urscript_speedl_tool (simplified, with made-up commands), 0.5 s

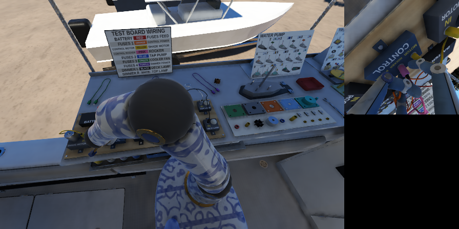R -312 590 292, -28 85 45, -44 -53 73, 33, tips 0 28 102, 23 11 142, -17 9 144. Base. Head -8 55. Camera 649, 0 82 58, 100 0 0

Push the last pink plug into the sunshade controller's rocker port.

speedl(in_tool([0.000, 0.019, -0.035, 0.01, -0.01, -0.01]), a=5)
rq_move(205)
set_thumb([0.000, 0.000, 0.000])
set_index([-0.023, -0.007, 0.008])
set_middle([0.001, 0.001, 0.002])
set_base([0.000, 0.000, 0.000])
set_head([0.00, 0.00])
